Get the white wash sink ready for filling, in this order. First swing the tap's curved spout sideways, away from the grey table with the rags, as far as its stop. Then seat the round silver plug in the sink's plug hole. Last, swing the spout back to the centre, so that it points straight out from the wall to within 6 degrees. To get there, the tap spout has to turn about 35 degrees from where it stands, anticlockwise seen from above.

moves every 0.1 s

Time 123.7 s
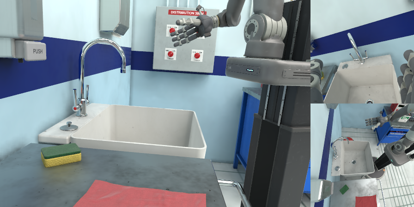C512 R524476560406531486498536593152t500408676i530590678m500590678r470590678e597380505

hold
Ri500503499r500503499
Ri500513494r500513494
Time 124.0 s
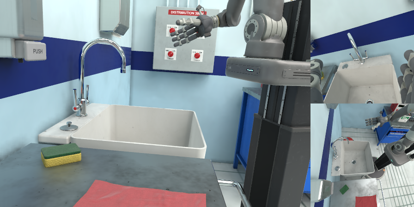C512 R524476560406531486498536593152t500408676i530592678m500590678r470592678e597380505

Ri500520490r500520490
Ri500527483r500527483
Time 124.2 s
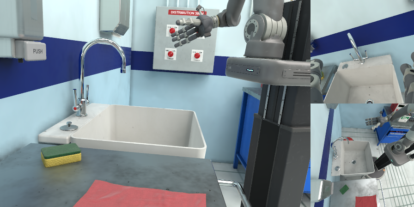C512 R524476560406531486498536593152t500408676i530606671m500590678r470606671e597380505

Ri500521485r500521485
Ri500513489r500513489
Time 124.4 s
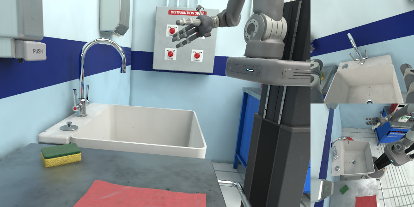C512 R524476560406531486498536593152t500407676i530620661m500590678r470620661e597380505

Ri500507494r500507494
hold
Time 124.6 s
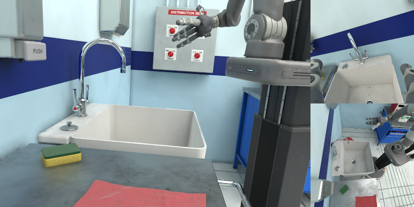C512 R524476560406531486498536593152t500407676i530624657m500590678r470624657e597380505

Rt500501500m500499500
R494502501501499498500t500509500m500491500
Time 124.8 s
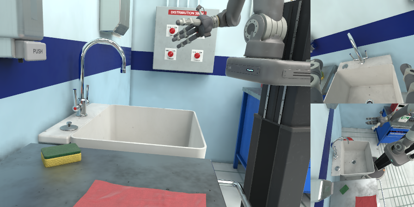C512 R524476560406531486498536593152t500408676i530625657m500589678r470625657e597380505

R485506502504496495500t500512500m500488500
R473511503507493492500t500511499m500489499
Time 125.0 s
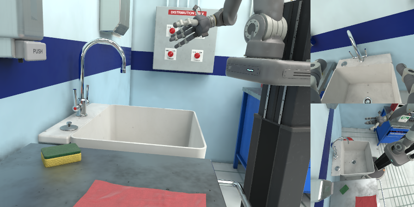C512 R519477560408536484496533594139t500417676i530625657m500579679r470625657e596380505

R462516503510491488500t500509499m500490499
R457521498511492487500t500507500m500489500
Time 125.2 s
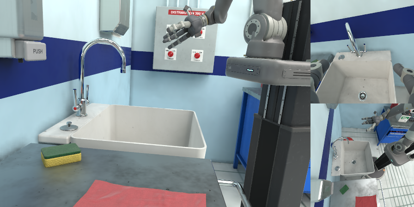C512 R510482561413546480491526596128t500422676i530625657m500573678r470625657e593381507

R457523491512493487500t500507500m500488500
R459525484512495487500t500507500m500489500
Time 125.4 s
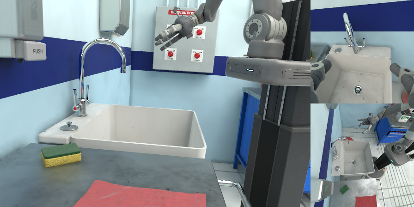C512 R501487558419556480488519598116t500426676i530625657m500566678r470625657e590381508

R461526480511497488500t500507500m500495500
R462527478510498489500t500508500m500496500
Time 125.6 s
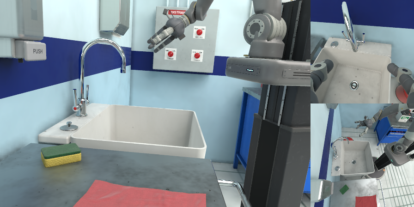C512 R493494554425564482487513598109t500430676i530625657m500562678r470625657e587381508

R462527478510498489500t500508499
R462527480510497489500t500499500i500499501m500493500r500499501
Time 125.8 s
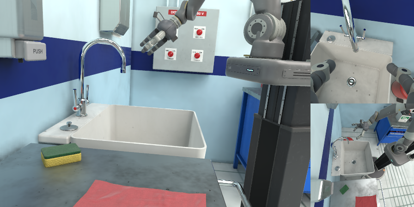C512 R484500549431571485486507599103t500435676i530625657m500560678r470625657e583382508

R461525484509497490500t500508501i500494505m500481500r500494505
R463521487506498493500t500503500i500500501m500501500r500500501
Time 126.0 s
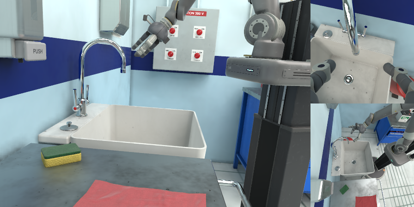C512 R476505546437576488483502599091t500436677i530622659m500550678r470622659e578384510

R467517490504499496500
R471513493502500497500
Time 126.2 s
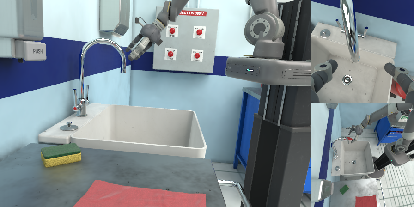C512 R469509544439578489483500598097t500437676i530623658m500558678r470623658e572386512

R475510495
R479508496i500501499r500501499
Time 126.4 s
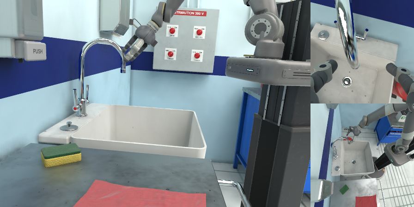C512 R463511543440579489483501599099t500437676i530624658m500560678r470624658e567388513

R483506497
R490503498
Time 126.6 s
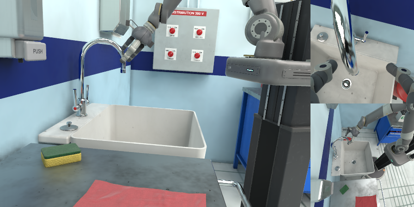C512 R460512543440579489483501599099t500437676i530624657m500560678r470624657e564389514

R496501499
hold
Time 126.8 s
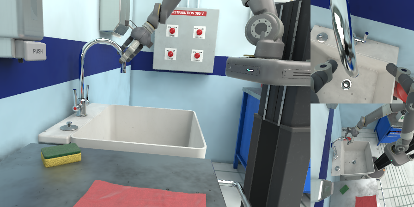C512 R459512543439579489483500599099t500437676i530624657m500560678r470624657e563389514

hold
R501499501t500501500m500499500
R501498508t500509500m500491500
